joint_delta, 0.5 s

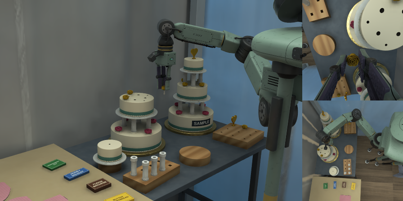R joints 31 115 -78 89 -64 102 -31, 701 162 293, -1 -1 -100, 100 8 -1, 25. Torso joints 611. Base. Camera -648 1083 727, 81 -51 -30, -53 -85 2

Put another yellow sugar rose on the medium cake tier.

R352492439372467494501498
